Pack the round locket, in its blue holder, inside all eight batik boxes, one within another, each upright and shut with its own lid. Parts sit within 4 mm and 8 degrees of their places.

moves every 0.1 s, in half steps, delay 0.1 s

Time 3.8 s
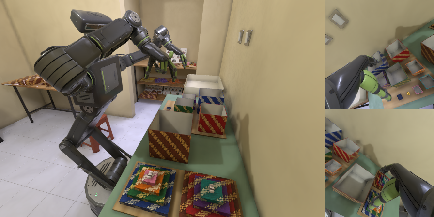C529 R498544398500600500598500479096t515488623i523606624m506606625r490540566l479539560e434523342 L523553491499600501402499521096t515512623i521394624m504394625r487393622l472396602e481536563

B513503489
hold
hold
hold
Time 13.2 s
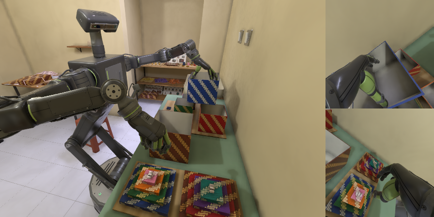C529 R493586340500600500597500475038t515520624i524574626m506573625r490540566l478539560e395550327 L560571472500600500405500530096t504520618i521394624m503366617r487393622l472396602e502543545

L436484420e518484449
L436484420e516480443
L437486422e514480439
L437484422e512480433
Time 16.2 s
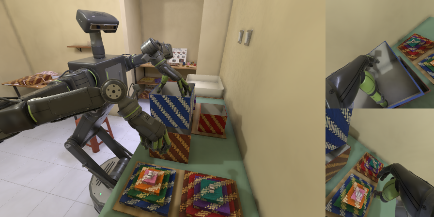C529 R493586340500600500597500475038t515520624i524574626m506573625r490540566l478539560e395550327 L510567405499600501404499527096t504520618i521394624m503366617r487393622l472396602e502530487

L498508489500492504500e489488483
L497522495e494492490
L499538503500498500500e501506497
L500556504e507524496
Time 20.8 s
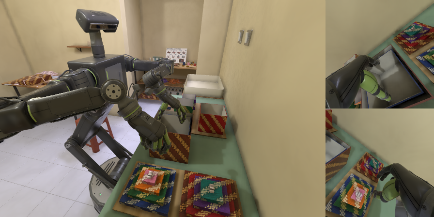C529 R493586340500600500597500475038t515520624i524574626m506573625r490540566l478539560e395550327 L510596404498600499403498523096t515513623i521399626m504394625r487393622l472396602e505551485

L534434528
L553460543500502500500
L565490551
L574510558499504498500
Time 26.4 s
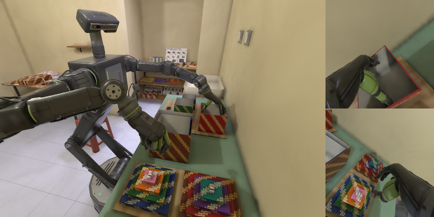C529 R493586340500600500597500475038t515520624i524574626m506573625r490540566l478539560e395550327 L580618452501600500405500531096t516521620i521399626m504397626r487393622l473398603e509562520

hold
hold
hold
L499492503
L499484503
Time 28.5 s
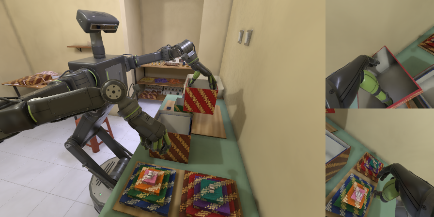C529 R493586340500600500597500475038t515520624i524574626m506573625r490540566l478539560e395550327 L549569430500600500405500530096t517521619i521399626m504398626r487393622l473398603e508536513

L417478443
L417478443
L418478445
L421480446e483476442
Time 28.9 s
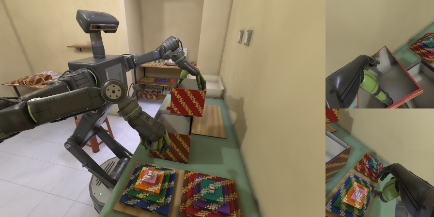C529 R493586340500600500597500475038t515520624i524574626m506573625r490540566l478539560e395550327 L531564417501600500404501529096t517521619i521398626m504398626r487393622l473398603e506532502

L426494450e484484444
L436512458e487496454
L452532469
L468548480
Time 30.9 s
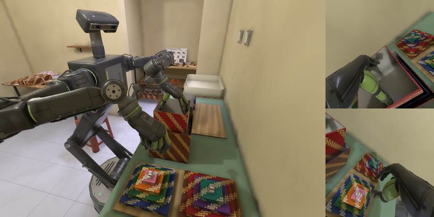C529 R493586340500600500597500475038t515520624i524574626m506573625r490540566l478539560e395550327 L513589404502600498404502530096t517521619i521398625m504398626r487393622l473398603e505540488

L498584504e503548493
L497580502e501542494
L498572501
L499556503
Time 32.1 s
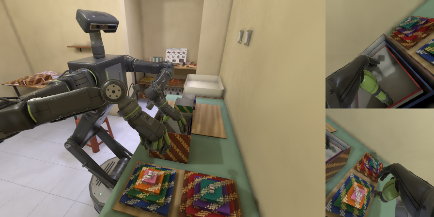C529 R493586340500600500597500475038t515520624i524574626m506573625r490540566l478539560e395550327 L513616404502600498405502530096t517521619i521398625m504398626r487393622l473398603e506556487

L498500504
hold
L498502504
L499500503501502497500
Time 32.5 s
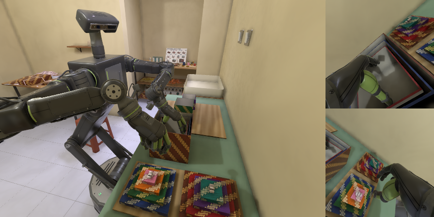C529 R493586340500600500597500475038t515520624i524574626m506573625r490540566l478539560e395550327 L513617404502600498404502530096t517521619i521398625m504398626r487393622l473398603e506556487

L499502503
L499502503500500500500
hold
hold
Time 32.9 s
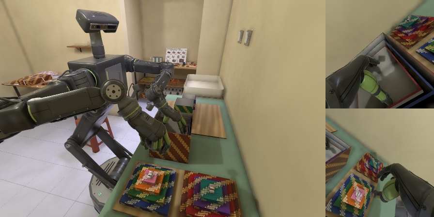C529 R493586340500600500597500475038t515520624i524574626m506573625r490540566l478539560e395550327 L513618404502600498405503530096t517521619i521398625m504398626r487393622l473398603e506557487

hold
Lt498486505i500502500m500502499r500505500l499502502
hold
Lr500505500l500501501
Lt500494501r500502500l500501500
Lt500486503i500501500m500504501
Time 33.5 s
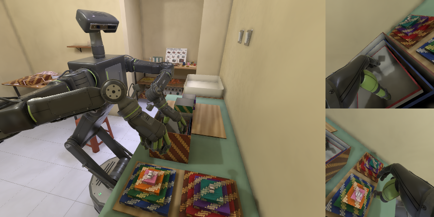C529 R493586340500600500597500475038t515520624i524574626m506573625r490540566l478539560e395550327 L513618405502600498405503530092t515509624i521404627m504399625r488398622l472399604e506557487

Lt500499500i500496498m499500500
hold
Lm500498500
hold
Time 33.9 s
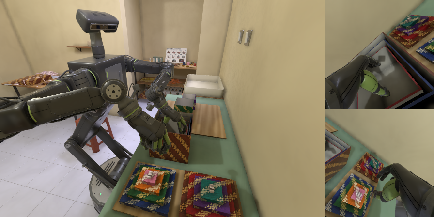C529 R493586340500600500597500475038t515520624i524574626m506573625r490540566l478539560e395550327 L513618405502600498405503530086t515504625i520405627m504400625r488399622l472400604e506557487

Lt500501500i501495498
hold
L497492502t500489500i501503498m500512500r500512500l501513505
L497482502i500504498
L499462503t500491499i500506498m500512500r500512500
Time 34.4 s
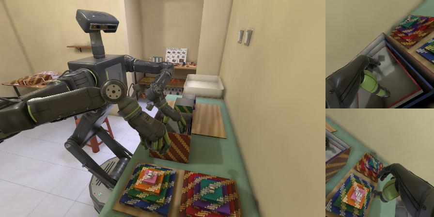C529 R493586340500600500597500475038t515520624i524574626m506573625r490540566l478539560e395550327 L513617405502600498405503530079t515500625i521406627m504406626r488406622l472407607e506557487

Re498500501 L499440503t500493499i500508499m500505500r500505500e501462502
L498418504t500496500i500505500m500504500r500504500e499452498
L498402504t500499500i500501500m500501500e497448499
L499402510t500492500i500504500m500504499e498448508
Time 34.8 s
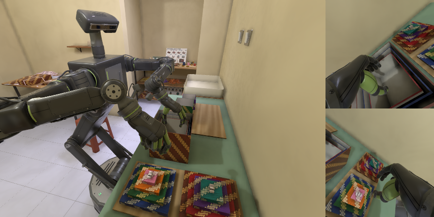C529 R493586340500600500597500475038t515520624i524574626m506573625r490540566l478539560e395550327 L513603405503600498405503530063t515492624i521414625m504415625r488414622l473413609e506549488

L504412521t500499500i500501500m500501500e499452517
L510432539t500493500i500505500m500502500
L515456561t500503500i500500501m500499500
L521482579500498500500i500499500
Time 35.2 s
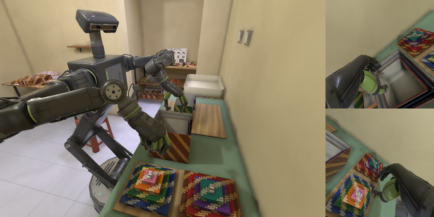C529 R493586340500600500597500475038t515520624i524574626m506573625r490540566l478539560e395550327 L514586410503600498405503530055t515487624i521417625m504417625r488415622l473413609e506539493

L526508590501498502500i500499500
L527524596e507514590
L526530597501498502500e501514596
L526530597
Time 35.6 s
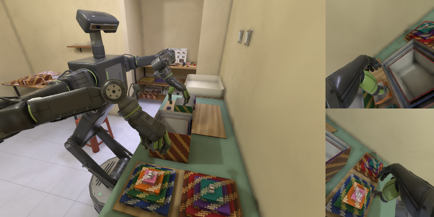C529 R493586340500600500597500475038t515520624i524574626m506573625r490540566l478539560e395550327 L520588430502600498404502529060t515491624i521416625m504416625r488415622l473413609e509541512

L527528599
L527528599501498502500
L528528598e474518590
L528528598500498500500e466512592
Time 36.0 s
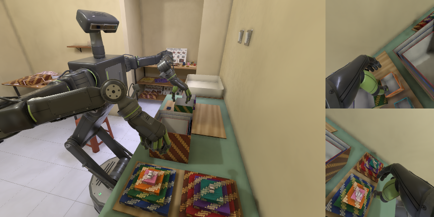C529 R493586340500600500597500475038t515520624i524574626m506573625r490540566l478539560e395550327 L527595451501600499404501528060t515491624i521416626m504416625r488415622l473413609e506546534

L527528599500498500500
L527528599
L527528599503498501500
L525526593
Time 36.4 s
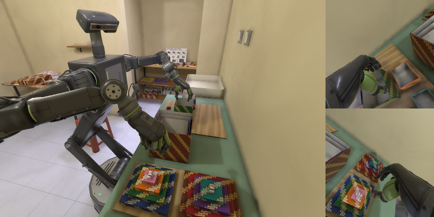C529 R493586340500600500597500475038t515520624i524574626m506573625r490540566l478539560e395550327 L533602473501600499404501527060t515491624i521416626m504416625r488415622l473413609e498549554

L523524582500498500500
L519520568500498500500
L514514553
L509508532
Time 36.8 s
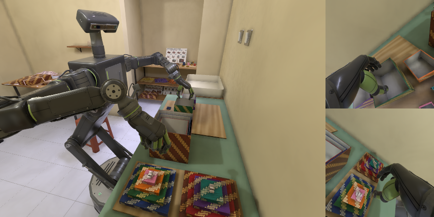C529 R493586340500600500597500475038t515520624i524574626m506573625r490540566l478539560e395550327 L538607489500600500403500526060t515491624i521416626m504416625r488415622l473413609e488553567

L503504517
L500500507
L499498503
hold
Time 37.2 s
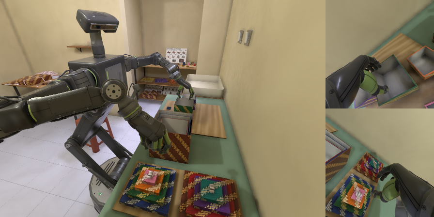C529 R493586340500600500597500475038t515520624i524574626m506573625r490540566l478539560e395550327 L539608493500600500403500525060t515491624i521416626m504416625r488415622l473413609e485554570

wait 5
L497498499
hold
hold
hold
L498508497500498500500e507498493
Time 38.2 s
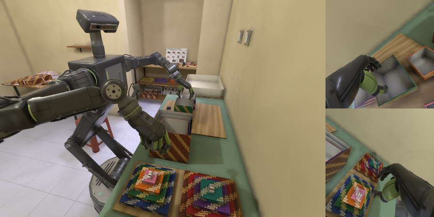C529 R493586340500600500597500475038t515520624i524574626m506573625r490540566l478539560e395550327 L539608492500600500403500525060t515491624i521416626m504416625r488415622l473413609e485553570

L499520491500496500500e511500491
L500534496
L500544500
L498546501
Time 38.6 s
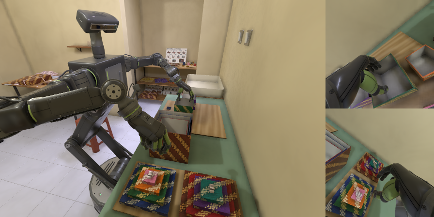C529 R493586340500600500597500475038t515520624i524574626m506573625r490540566l478539560e395550327 L539614491500600500403500524060t515491624i521416626m504416625r488415622l473413609e486554568

L498540501
L498526501
L498510501
hold
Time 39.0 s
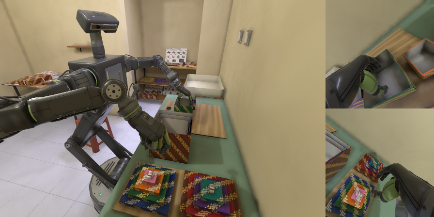C529 R493586340500600500597500475038t515520624i524574626m506573625r490540566l478539560e395550327 L539622491500600500403500524060t515491624i521416626m504416625r488415622l473413609e487558567

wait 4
Li500499500m500501500
Lt500505501i498493501m500511497r500506499l500502500
Lt500513500i496486500m501532479r500527489l502519500
Lt500518499i495483499m501537461r502543465l506541486
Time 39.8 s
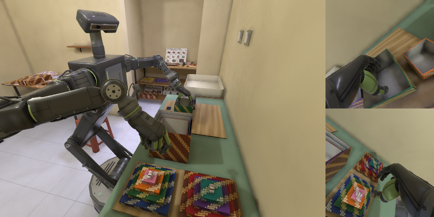C529 R493586340500600500597500475038t515520624i524574626m506573625r490540566l478539560e395550327 L539622491500600500403500524062t515494625i520411626m504424623r488420621l473415609e487558567

Lt500516498i496486497m501525458r503534451l506544462
Lm500509476r502515460l503526456
Li499497499m501503491l501506469
Li500496499m501500495r500500494l500499487
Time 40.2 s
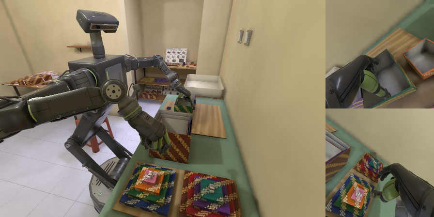C529 R493586340500600500597500475038t515520624i524574626m506573625r490540566l478539560e395550327 L539622491500600500403500524067t515509624i515397625m505456579r490460570l479463568e487558567

Lt501505498l501500497
Lt501506498i500495498r500500499l501500498
Li500494498
L498500501t500506498i499495498l500500493
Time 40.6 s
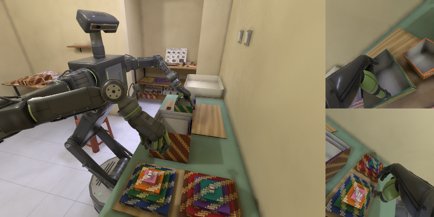C529 R493586340500600500597500475038t515520624i524574626m506573625r490540566l478539560e395550327 L539622491500600500403500524067t515509624i515398625m506456575r490460567l479462561e487558567

hold
Li500494498
hold
hold
hold
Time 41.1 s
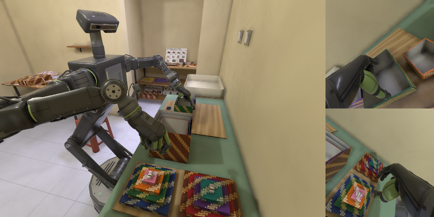C529 R493586340500600500597500475038t515520624i524574626m506573625r490540566l478539560e395550327 L539622491500600500403500524067t515509623i515398625m506456575r490460566l479462555e487558567

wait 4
L498492501
L498484501
L499466503
L498450501
L496432498
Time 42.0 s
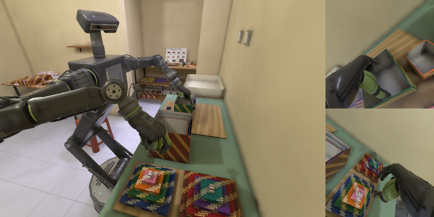C529 R493586340500600500597500475038t515520624i524574626m506573625r490540566l478539560e395550327 L539618491500600500403500524067t515509623i515398625m506456575r490460566l479462555e487557568

Re500500500 L494420490e505466497
L487422468
L481432443
L478440427
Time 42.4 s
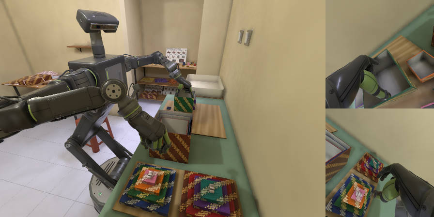C529 R493586341500600500597500475038t515520624i524574626m506573625r490540566l478539560e395550327 L538603488500600500403501524067t515509623i515398625m506456575r490460566l479462555e488551566

L474440417
L471440417e545462429
L471440417500502500500e540458425
L471440417e535460421
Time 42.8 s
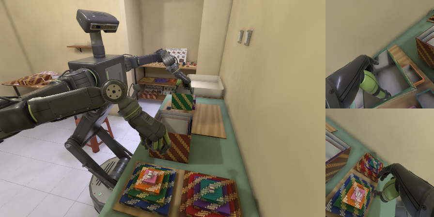C529 R493586340500600500597500475038t515520624i524574626m506573625r490540566l478539560e395550327 L532588468500600500403500524067t515509623i515398625m506456575r490460566l479462555e500542549

L471442417e531462417
L471448417e526466413
L472454414498500501500e519466410
L471460412e513466407
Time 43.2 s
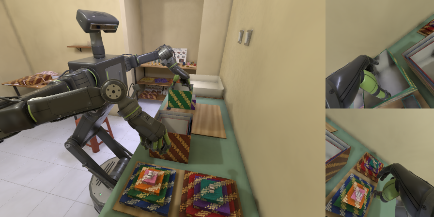C529 R493586340500600500597500475038t515520624i524574626m506573625r490540566l478539560e395550327 L527578451500600500403500524067t515509623i515398625m506456575r490460566l479462555e505536534

L469464409
L468466407500502500500
L469468406
L470472410
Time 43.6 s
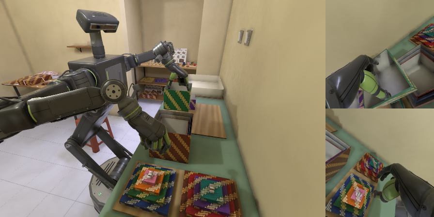C529 R493586340500600500597500475038t515520624i524574626m506573625r490540566l478539560e395550327 L520570431500600500403500525067t515509623i515398625m506456575r490460566l479462555e506529513

L471480417e482482412
L475504426e484494425
L480530437e488512432
L487554461e497528454
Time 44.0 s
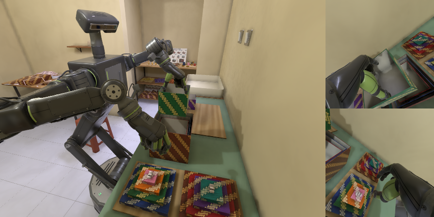C529 R493586340500600500597500475038t515520624i524574626m506573625r490540566l478539560e395550327 L514567411500600501403500525067t515509623i515398625m506456575r490460566l479462555e503526494

L492564484e505536478
L496558498e506530491
L498542501
L498522504
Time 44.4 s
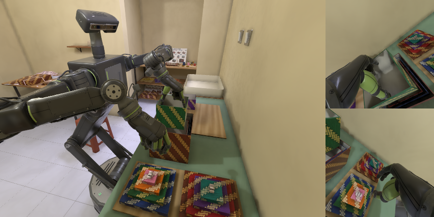C529 R493586340500600500597500475038t515520624i524574626m506573625r490540566l478539560e396550327 L512580405500600500403500525067t515509623i515398625m506456575r490460566l479462555e503532488

L497510502
hold
hold
hold
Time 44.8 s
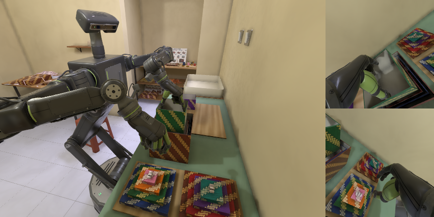C529 R493586340500600500597500475038t515520624i524574626m506573625r490540566l478539560e395550327 L512584405500600500403500525067t515509623i515398625m506456575r490460566l479462555e503534487

hold
hold
hold
hold
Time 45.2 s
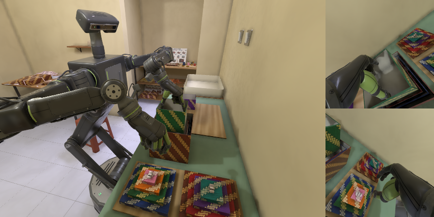C529 R493586340500600500597500475038t515520624i524574626m506573625r490540566l478539560e395550327 L512584405500600500403500525067t515509623i515398625m506456575r490460566l479462555e503534487

L499496506
hold
hold
hold
L498506501503500501500
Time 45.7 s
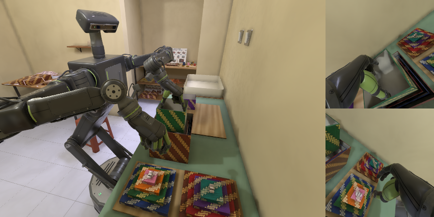C529 R493586340500600500597500475038t515520624i524574626m506573625r490540566l478539560e395550327 L512584406500600500403500525067t515509623i515398625m506456575r490460566l479462555e504534488

L498514501506500499500
L497526502
L499538503
L499556503
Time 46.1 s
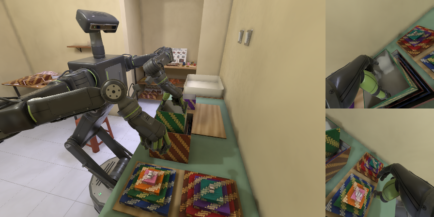C529 R493586340500600500597500475038t515520624i524574626m506573625r490540566l478539560e395550327 L512587405501600503403500525067t515509623i515398625m506456575r490460566l479462555e503535486

L499566503e504532495
L498572504e504538495
L497572502e504556491
L498570501e503562493
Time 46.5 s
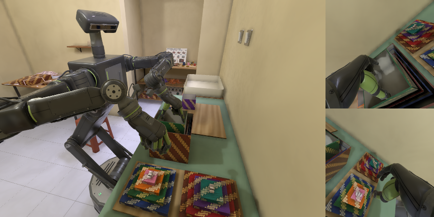C529 R493586340500600500597500475038t515520624i524574626m506573625r490540566l478539560e395550327 L512602406500600503403500525067t515509623i515398625m506456575r490460566l479462555e505543486

Re499502498 L499562503e501566497
L499548503e499560498
L499534503e498542501
L499520503e498518497
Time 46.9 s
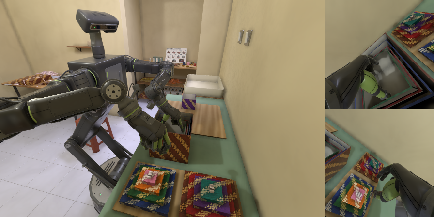C529 R493586340500600500597500475038t515520624i524574626m506573625r490540566l478539560e395550327 L512616405500600503403500525067t515509623i515398625m506456575r490460566l479462555e505557485

L499508503
hold
hold
hold
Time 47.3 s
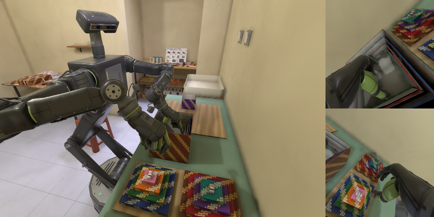C529 R493586340500600500597500475038t515520624i524574626m506573625r490540566l478539560e395550327 L512619405501600503403500525067t515509623i515398625m506456575r490460566l479462555e505559485

hold
hold
L498500504
hold
L499502503
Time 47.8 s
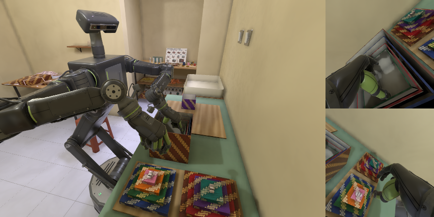C529 R493586340500600500597500475038t515520624i524574626m506573625r490540566l478539560e395550327 L512620406501600503403500525067t515509623i515398625m506456575r490460566l479462555e505559485

Le497520499
L498502501
L498504504e497520499
hold
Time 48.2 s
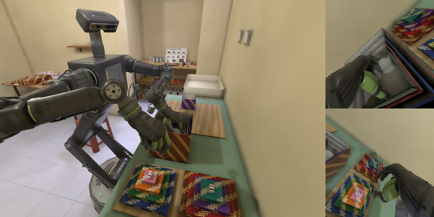C529 R493586340500600500597500475038t515520624i524574626m506573625r490540566l478539560e395550327 L512620405501600503403500525067t515509623i515398625m506456575r490460566l479462555e505562486

hold
L499498503
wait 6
Lt500491501i500511501l500499505
hold
